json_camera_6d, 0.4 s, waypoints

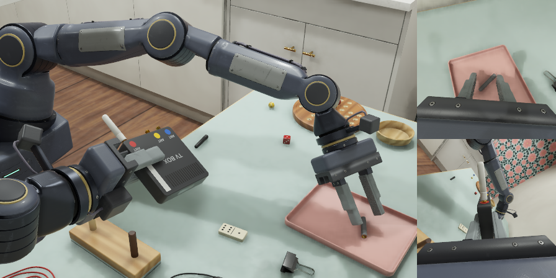R -83 32 674, 59 -24 77, 51 -64 -58, 20. L 275 129 834, 34 93 -9, -88 29 -37, 39. Camera 606, 0 -83 -55
{"right": {"position": [-0.083, 0.032, 0.674], "rotation": [-0.629, -0.735, 0.253, 0.507, -0.635, -0.583], "gripper": 0.020}, "left": {"position": [0.275, 0.129, 0.834], "rotation": [0.318, -0.206, -0.926, -0.884, 0.289, -0.368], "gripper": 0.039}}

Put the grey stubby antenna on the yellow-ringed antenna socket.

{"right": {"position": [-0.083, 0.032, 0.674], "rotation": [-0.630, -0.734, 0.252, 0.505, -0.635, -0.584], "gripper": 0.000}, "left": {"position": [0.276, 0.143, 0.844], "rotation": [0.318, -0.207, -0.925, -0.883, 0.290, -0.368], "gripper": 0.038}}
